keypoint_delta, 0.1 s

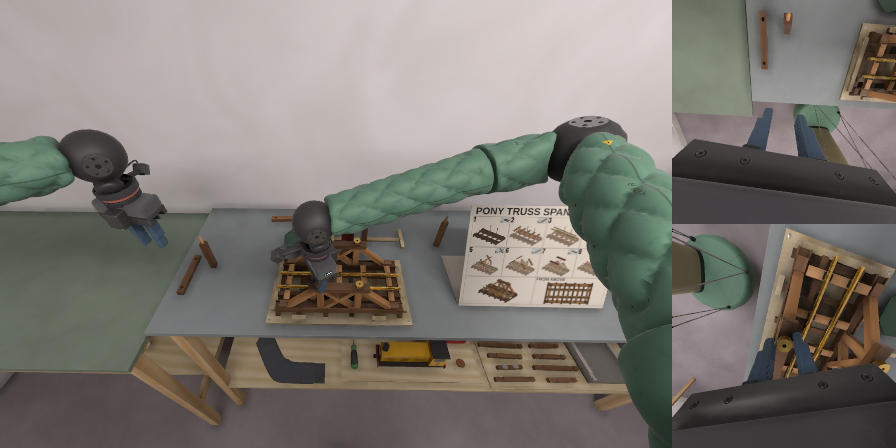R -41 567 383, 0 100 0, -47 0 88, 26. L -408 435 405, 0 100 0, 98 0 -18, 32. Base. Head 1 43. Camera 1596, 0 69 73, 100 0 0

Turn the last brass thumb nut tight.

R500500500510501509489501493 L500500500 B500500500 E499500
